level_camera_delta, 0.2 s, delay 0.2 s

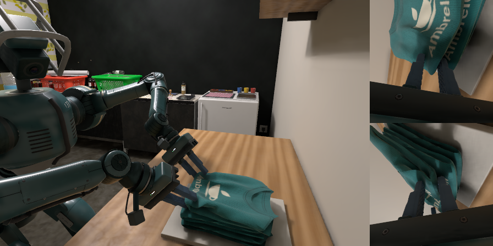R 9 342 470, 76 58 28, -64 75 18, 23. L 49 342 598, 67 64 -38, -63 76 17, 23. Base. Camera 1223, 0 29 96, 100 0 0

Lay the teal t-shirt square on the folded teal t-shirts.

R507491498500500500523 L507492498500500500523 B500500500
